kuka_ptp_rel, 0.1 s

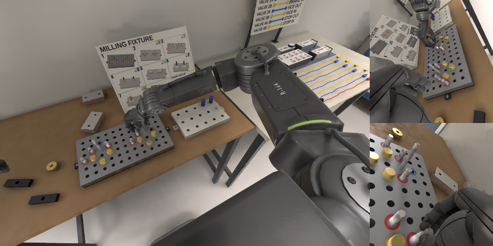R joints 87 31 -112 98 59 -31 37, 536 -24 65, 3 4 -100, 67 74 5, 4, tips 13 31 104, 20 46 105, 5 48 105, -8 36 47, -18 35 43. L joints 104 87 -103 110 118 -64 -49, 429 338 210, 0 0 -100, -42 91 0, 81, tips 13 10 103, 18 -89 104, 3 -90 105, -11 -90 102, -24 -88 86. Torso joints 769. Base. Camera 121 -32 582, 55 -28 -79, -45 -89 0

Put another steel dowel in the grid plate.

R: PTP_REL {A1 -0.26, A2 -0.05, A3 -0.02, A4 -0.26, A5 -0.14, A6 0.18, A7 -0.07}
R: GRIP(0.0)
